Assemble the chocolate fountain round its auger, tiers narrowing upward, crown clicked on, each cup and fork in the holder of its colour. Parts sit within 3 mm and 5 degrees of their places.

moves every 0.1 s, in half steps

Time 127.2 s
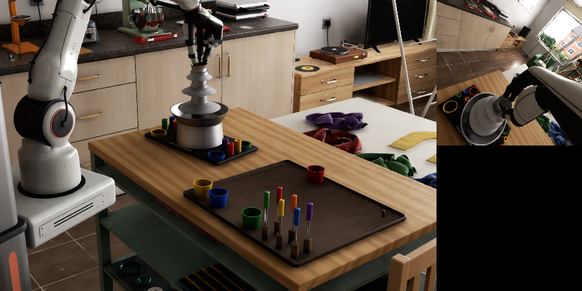C521 R485625773502600503546497589026t522543676i534590677m509590677r486557594l470555585e417547655

R500528497t500505499i500499500m500497500r500500496l500501497
R500532497t501510498i499496499m500495499l501501496
R500538500t500497501i500501501m500502501r500500501l500500501
R500544500l500500502
R501500501t500495502m500504501
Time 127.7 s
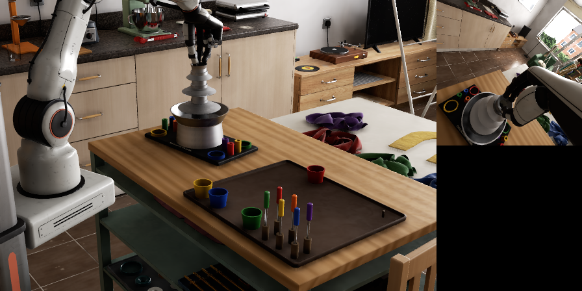C521 R485625773501600503546497589023t521545675i533589678m509590678r486557593l469556584e417547655

Rt500495502l501500501
R501502501
Rt500499500i501503500
hold
R500496497t501500500i501504501
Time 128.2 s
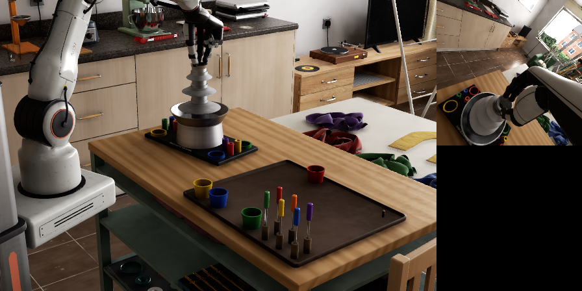C521 R486625773502600502546497589027t521541677i533589677m509590677r486557594l470556585e417547655

R499482499m500502501
R499468499t500501500
R500474497m500501500
R500490497i500499500m500499500
R500498497
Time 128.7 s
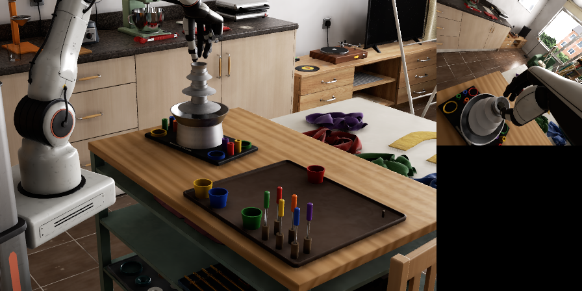C521 R486621773502600503546497589029t521542677i534593679m509592678r486557594l470556585e416547654

hold
R500492494t500504500i500495500m500496500
R504472482t500504499i499496499m500498499
R511458463t501515496i499491497m500493497r500500497l500500497
R520476430499500501500t500501500i500498500m500499500r500499500l500499500
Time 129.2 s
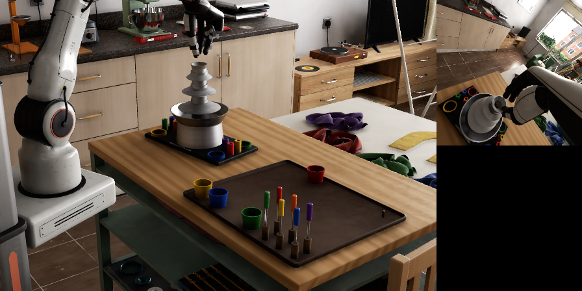C521 R486616770502600503546497589018t522548676i533586677m509587677r486557593l470556584e415546651

R528508405497500503500t501510498i499494499m500495499r500500498l500500498
R530532396497500503500t502517494i498491497m499491497r500501496l500501497
R530540399497500503500t500499500i500499500m500499500r500501501l500500501
R527546399496500502500t499490503i501505502m500503502r500500503
R528544402496500502500t498486505r500500503l500500502
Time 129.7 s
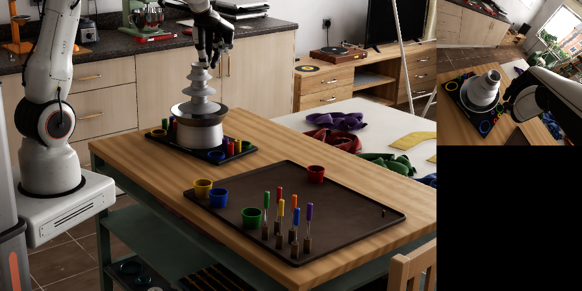C521 R494623744500600501546499589008t522554674i533583677m509583677r486557593l470555584e412541638

R526544400494500503500r500500501l501500501
R526544400494500503500
R528544402
R528544402496500502500
R529544400493500502500
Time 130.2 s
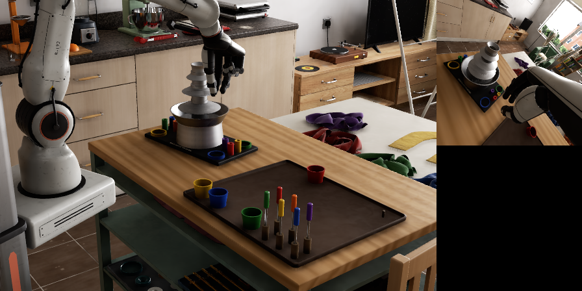C521 R501636717498600499546502589017t521547677i533585678m509585678r486557594l470555585e410539631

R528542402
R528544402494500503500
R526544403
R528544405496500502500
R528544402493500502500
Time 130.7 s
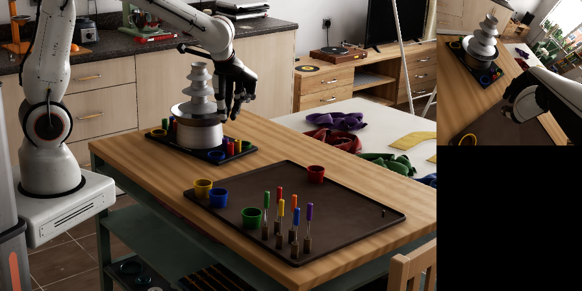C521 R509648690497600496546505589017t521547677i533585678m509585678r486557594l470555585e413539627

R526544403
R526546403496500502500
R528546402496500502500
R529544403494500500500
R528544405493500502500
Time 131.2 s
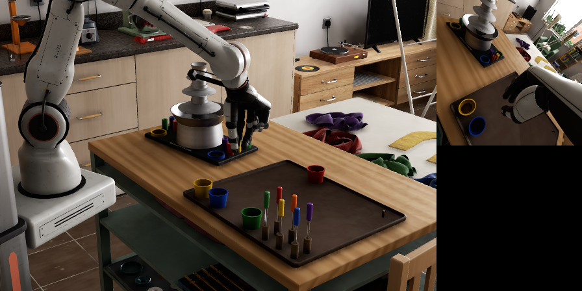C521 R516661663495600493545509589017t521547677i533585678m509585678r486557594l470555585e421541624

R528542405
R528544402496500502500
R526546403496500502500
R526546406
R524548415494500500500
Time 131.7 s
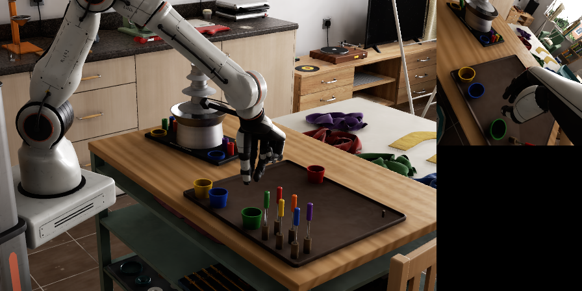C521 R524673636494599490545512588017t521547677i533585678m509585678r486557594l470555585e433546617

R517548439
R509544464
R504524487
R499508499
hold
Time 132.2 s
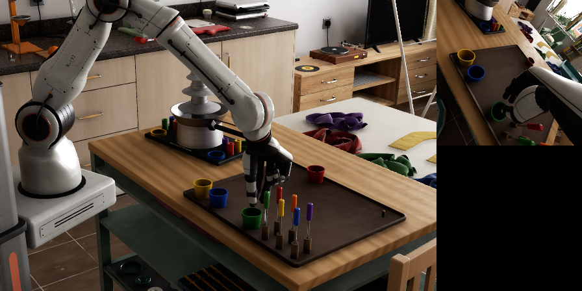C521 R527682627493599488545513588017t521547677i533585678m509585678r486557594l470555585e440550614

hold
hold
hold
R497498503
hold
hold
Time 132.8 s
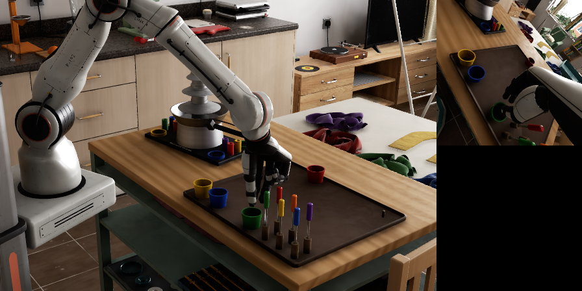C521 R527682627494599488545514588017t521547677i533585678m509585678r486557594l470555585e440550614

R497500500
R499508501
R499520501500502500500
R500530503
R499532501
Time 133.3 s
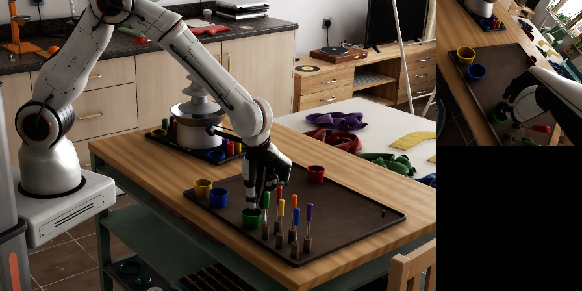C521 R527688628493599488546514588017t521547677i533585678m509585678r486557594l470555585e442552614

R499524499
R497516500
R497508500
hold
hold
R499496501t500505500i500497500m500497500
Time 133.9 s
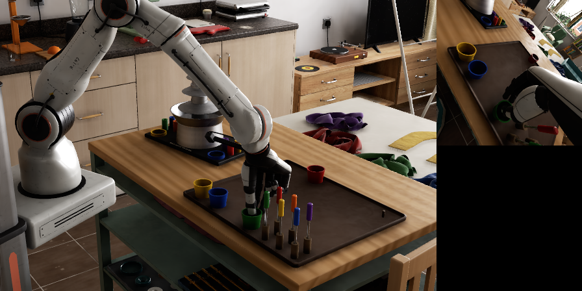C521 R527691627493599488546514588017t521547677i533585678m509585678r486557594l470555585e445553614

Rt500507500i500495500m500495500
Ri500495500m500495500
Rt500506500i500494500m500495500
Rt500505500i500494500m500495500
Rt500505500i500494500m500495500
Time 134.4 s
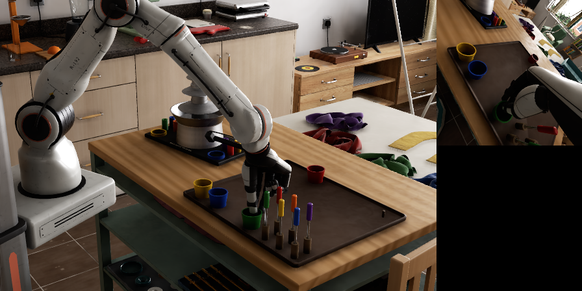C521 R527691628494599488546514588000t521556677i534577678m509577678r486557594l470555585e444553614

Rt500502500i500497500m500498500
Rt501507497i499497498m500498498r500500499l500500499
Rt501514495i498495497m500495497r500500496l500500496
R497496500t502518493i498493497m499493496l501500496
R499478501i498492497r500500496l501501496
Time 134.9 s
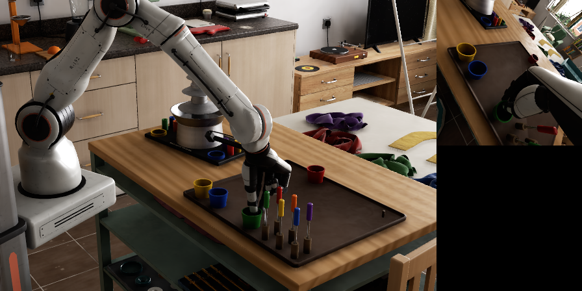C521 R527690628493599488546514588000t521559676i533576678m509576677r486557590l470555581e444553614

R499460507m499492496r500500496l501501496
R498450537t502515495r500500496
R497452569r500501496l500501497
R496462591r500501496l500501497
R498472600
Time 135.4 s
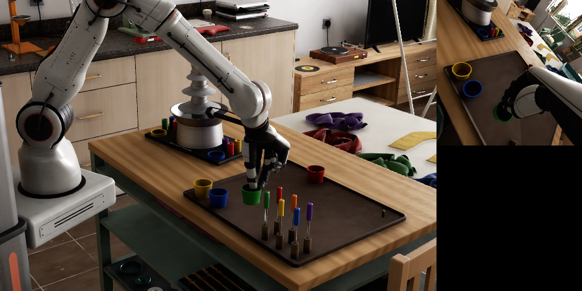C521 R527679643493599488546514588000t521559676i533576678m509576677r486558584l470557576e438549619

R497478602r499501496l500501497
R497478602
R495478601
R498480600r500502498l500501498
R498478603
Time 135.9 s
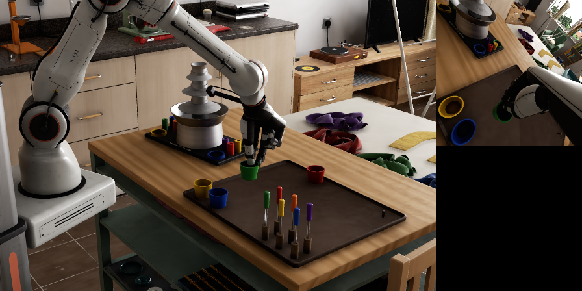C521 R527673671493599487546515588000t521559676i533576678m509576677r486559580l469559573e436548629

R498478600
R497476602t501515494r499502499
R497478599
R498478600
R497478602
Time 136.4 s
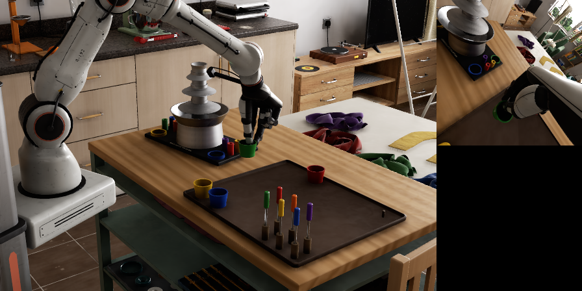C521 R527668696493599487546515588000t521559676i533575678m509576677r485561579l469559572e437550638

R497478599
R497478599
R498476600501498499500
R498478600
R498482600
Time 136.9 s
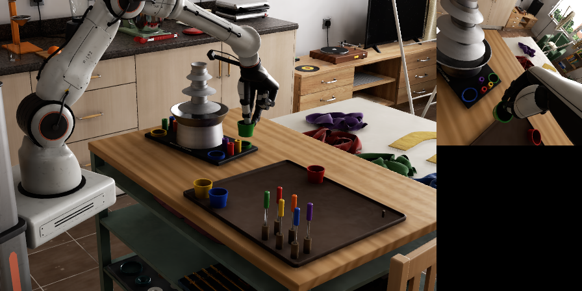C521 R527662727493599487545515588000t521559676i533575678m509576677r485561579l469559572e440556650

R497486599
R497494599
R498504600
R499522596
R499538588
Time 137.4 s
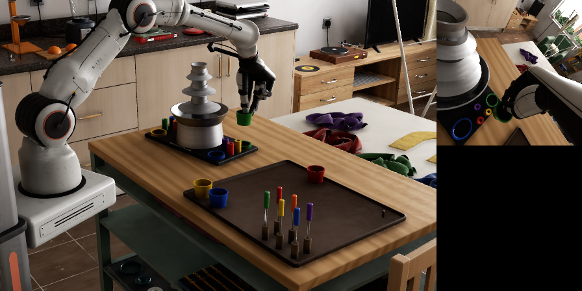C521 R526665755493599487545515588000t521559676i533575678m509576677r485561579l469559572e445568664

R499562571
R498576551
R499574527
R500556508
R501530499
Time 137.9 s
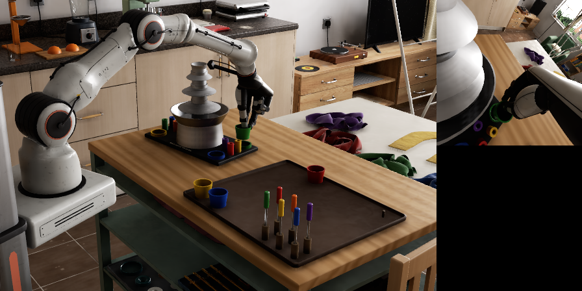C521 R526682765493599487545515588000t521559676i533575678m509576677r485561579l469559572e449581673

hold
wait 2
R499498499
hold
hold
R498498496
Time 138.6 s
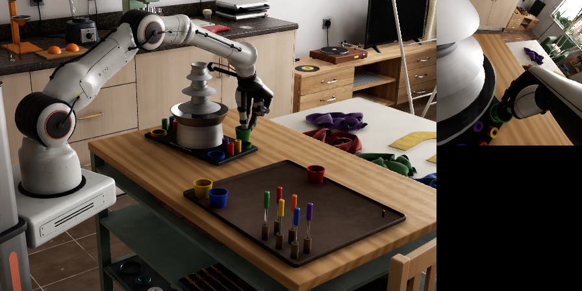C521 R526682765494599488545514588000t521559676i533575678m509576677r485561579l469559572e449581673

hold
R500498497
hold
hold
R500508500
R501518501503500500500
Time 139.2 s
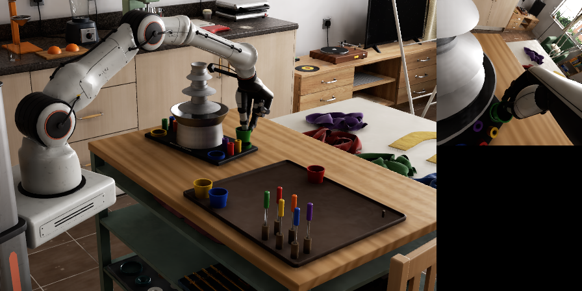C521 R527683765494599488545514588000t521559676i533575678m509576677r485561579l469559572e449582673

R500520500
R499514499
R497512497
R496514496
hold
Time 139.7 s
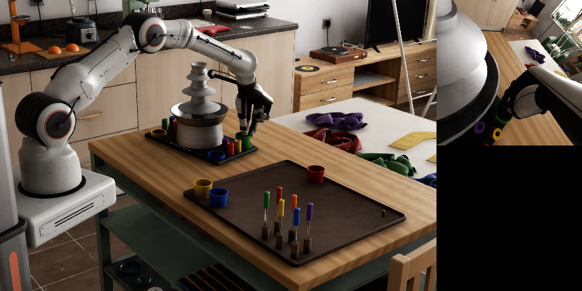C521 R526688765494599489545513588000t521559676i533575678m509576677r485561579l469559572e450583674

hold
hold
Rt501511496i499494498m500495498
Rt500504499i500498499m500498499
R499496499t500499500i500501500m500501500
Rt500499500i500502500m500501500
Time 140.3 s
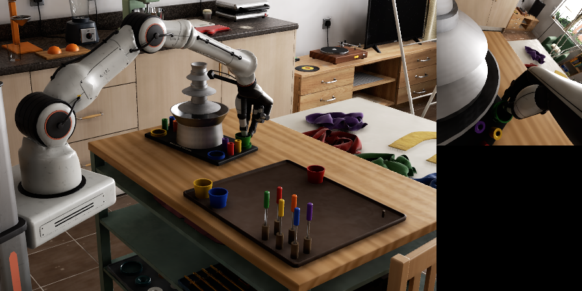C521 R526688765494599489545513588000t521558676i533576678m509577677r485561579l469559572e450583674

Rt500498500i500502500m500502500
R500494497t500498500i500502500m500502500
R500470497t500494500i500505500m500506500r500499502l500499502
R498442493500504500500t500492500i500507500m500507500
R494430463500514500500r500497508l501497507
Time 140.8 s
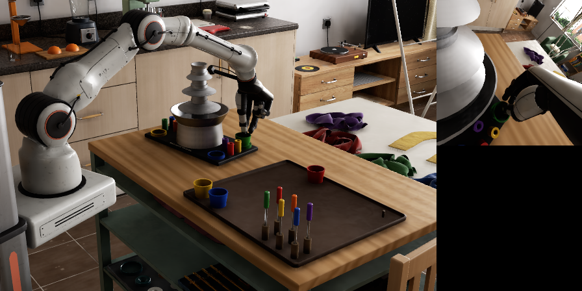C521 R526682764493599489546513588009t521552676i533582678m509583677r486560581l468558573e449580673

R489438431500526500500t500496500r500498505l501498505
R487460407500534500500r501496506l501498508
R485482397500536500500i500501500r500499507
R484498396497536500500l501499505
R484502399496536502500r500501505l501500503
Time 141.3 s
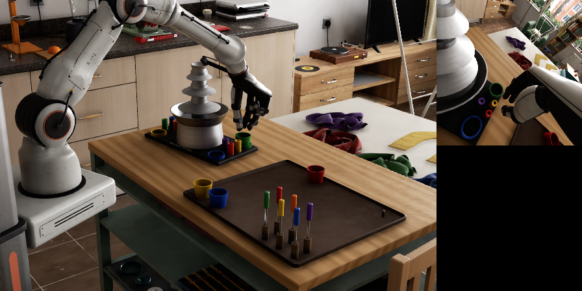C521 R523673744491599493568511573016t521548676i533585678m509585677r486556591l469556582e438559659

R485504406496536502500
R485504406496536502500r500500501
R485504406497536500500
R487504407497536500500
R485504408496536502500
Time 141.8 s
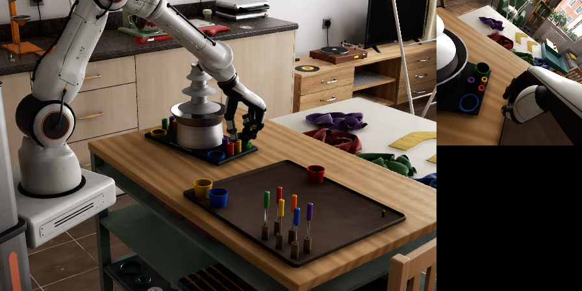C521 R519674716488599497590512543016t521548676i533586678m509585677r486557594l470555585e430550648

R485504408496538502500
R485504408497538500500
R487504410497536500500
R485504408496536502500
R484504407496536502500
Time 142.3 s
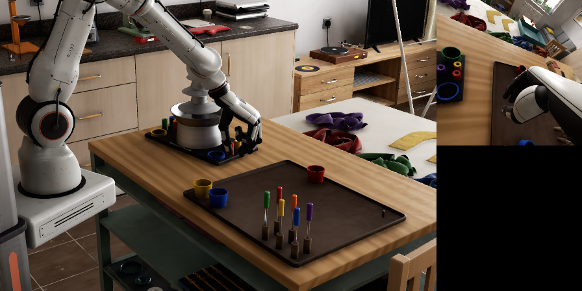C521 R515675692487599501599513509016t521548676i533586678m509585677r486557594l470555585e423544639

R485504406496536502500
R485504403497538500500
R485504400497538500500
R484506399496536502500
R484508396496536502500
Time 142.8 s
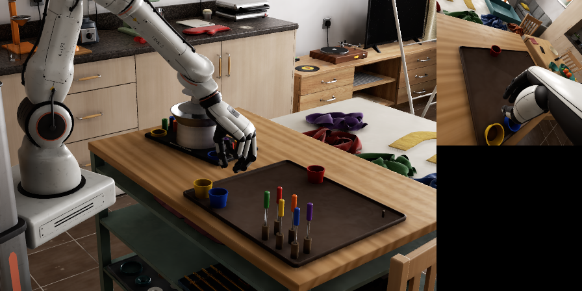C521 R511677667487599505596513475016t521548676i533586678m509585677r486557594l470555585e416541632

R484514399497534500500
R487524421497528500500
R492532451496520502500
R495524476496512502500
hold
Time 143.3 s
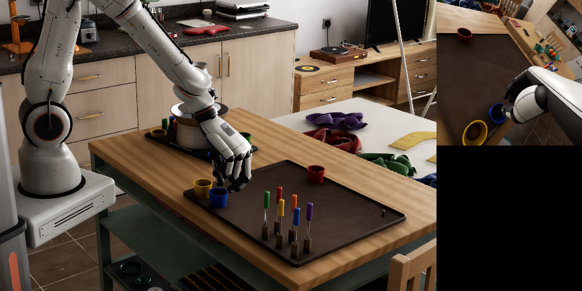C521 R508682649488599507588514454016t521548676i533586678m509585677r486557594l470555585e416540629

hold
R500500500
hold
hold
hold
R500500500
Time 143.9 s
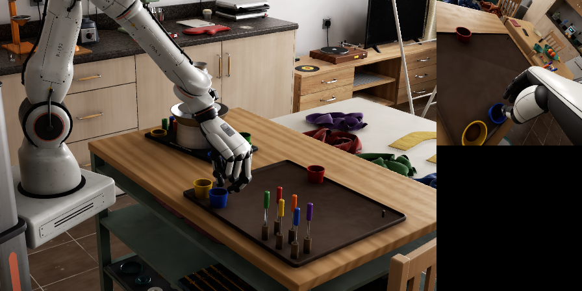C521 R508683649488599506588513454016t521548676i533586678m509585677r486557594l470555585e417541629

hold
hold
hold
R496510502
R493520504503498500500
R493528504
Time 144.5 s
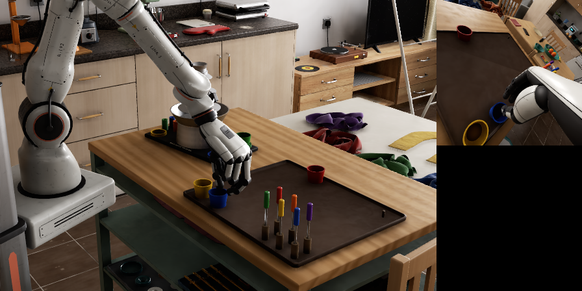C521 R507685650488599507588514455016t521548676i533586678m509585677r486557594l470555585e418541630

R497530500500500500500
R499526499
R500516500
hold
hold
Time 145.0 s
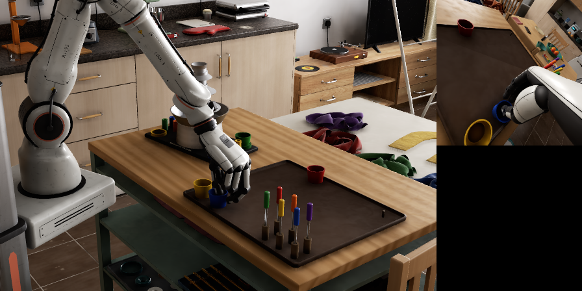C521 R507691650488599507588514455016t521548676i533586678m509585677r486557594l470555585e423543632

hold
hold
Rt500502500i500498500m500498500
Rt500504500i500496500m500496500
hold
Rt500503500i500496500m500496500
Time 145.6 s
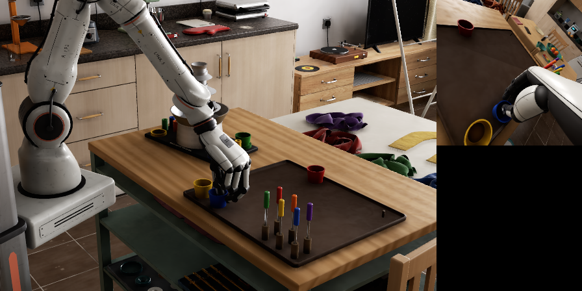C521 R507691650488599507588514455009t521552676i533582678m509582677r486557594l470555585e423543632

Rt500503500i500496500m500496500
Rt500503500i500496500m500496500
Rt500503500i500495500m500496500
Rt500503500i500495500m500496500
Rt500503500i500495500m500496500
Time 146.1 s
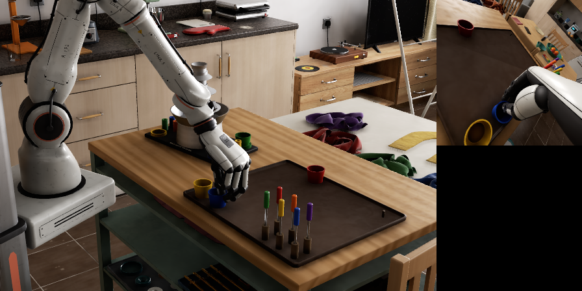C521 R507691650488599507588514455000t521555676i534575678m509576678r486557594l470555585e423543632

R500494500t500504500
R500480500t500505498i499498499m500499499r500500499l500500499
R504464504t501512496i499496498m500496498r500500496l501500496
R527458518500504500500t502517494i498493497m499493496
R552462538500506500500t502515494i498493497r500500496l501501496
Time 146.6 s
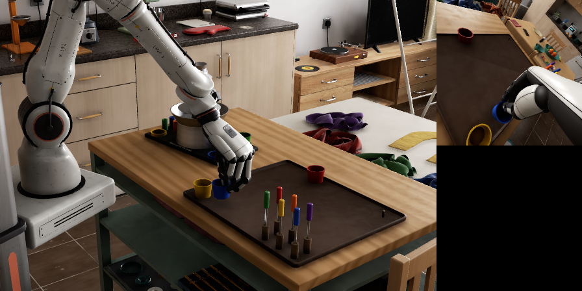C521 R511683653488599507587513453000t521558676i534574678m509575677r486557590l470556581e420542631

R557476562499508501500t502515495i498492497m499492496r500500496l501501496
R544488581500508500500r500500496
R523492594500510500500r500501496l501501497
R504492598500510500500r500501496l500501497
R492492598501510499500
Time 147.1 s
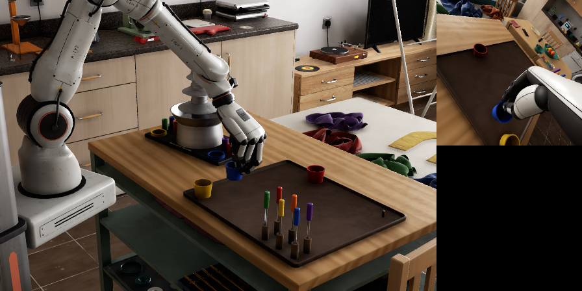C521 R519680676488599507583514445000t521558676i534574678m509575677r486558584l470558576e428547641

R484494598501510499500r499501496l500501497
R479494597503510500500
R478494595503510500500
R475492595501510501500r500502498l500501498
R471492594501510501500
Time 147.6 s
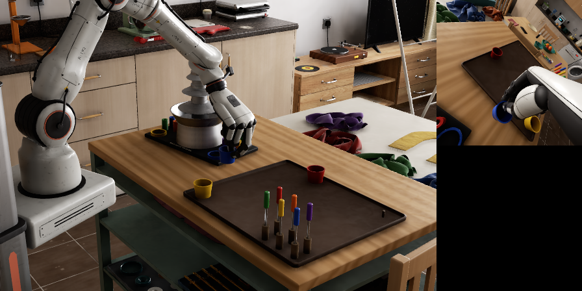C521 R514679703490599509577513437000t521558676i534574678m509575677r486559580l469559573e430552654

R471492594501510501500
R471494594501510501500r499502499
R471498591501508501500
R469502587503508500500
R477516564503506500500
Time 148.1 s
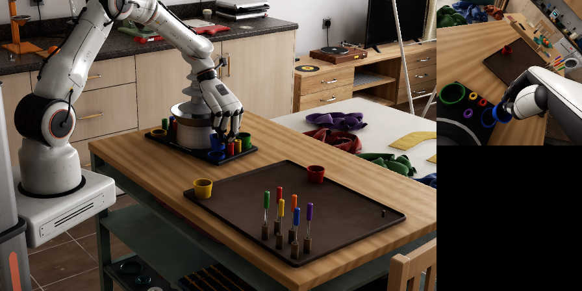C521 R506679728491599510571513431000t521558676i534574678m509575677r485561579l469559572e430560668

R487526537501504501500
R495520514501502501500
hold
hold
hold
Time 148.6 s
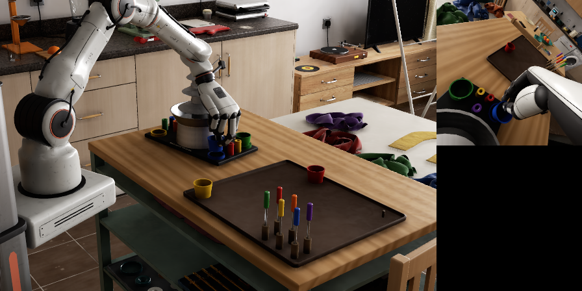C521 R505682732490599510570514430000t521558676i534574678m509575677r485561579l469559572e431564672

hold
hold
hold
R500496497
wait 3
R501510496
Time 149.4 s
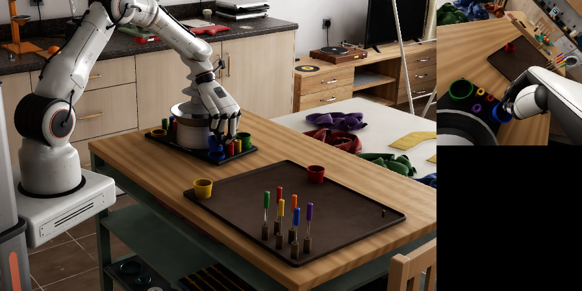C521 R505682732490599510570514430000t521558676i534574678m509575677r485561579l469559572e431564672

R504520496
R503522497
R500516500
R499514499
R497512500
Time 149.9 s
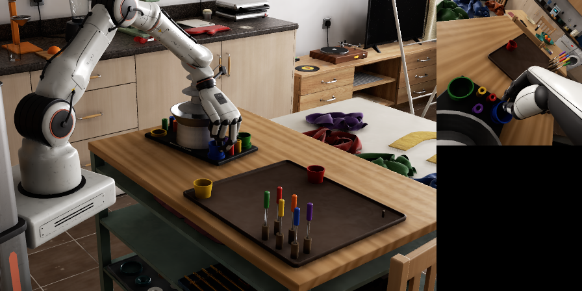C521 R505687732490599510570514430000t521558676i534574678m509575677r485561579l469559572e432566673

R499506499
R499500499
hold
hold
Rt501508497i499496498m500496498
Rt499500500i500499500m500499500
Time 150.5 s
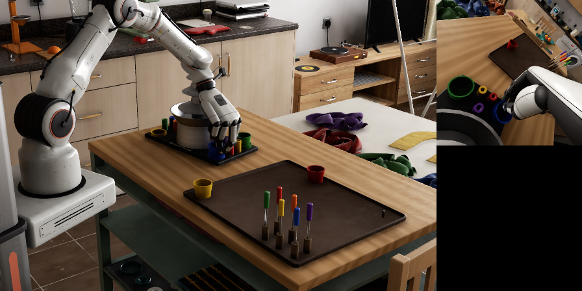C521 R505688732490599510570514430000t521558676i534574678m509575677r485561579l469559572e432566673

Rt500499500i500501500m500501500
Rt500499500i500502500m500502500
R499498499t500499500i500503500m500503500
R499494499t500498500i500503500m500503500
R500470497t500491500i500509500m500508500r500498505l501498505
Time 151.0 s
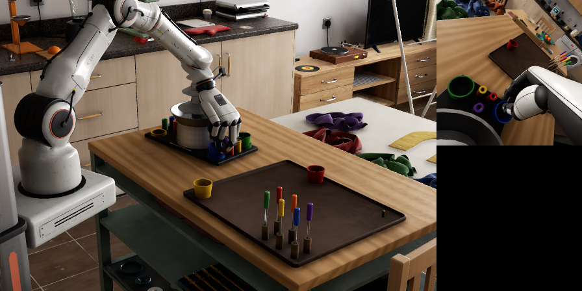C521 R505688732490599510570514430001t521555676i534577678m509578678r485561579l469559572e432566673

R508446494500498500500t500493500l500498505
R539444482500486500500m500506500r500498510l501497508
R571462466500472500500r500498507l500499505
R588482457500466500500r500500505l501500504
R591494457500464500500t500499500r500500503l501500502
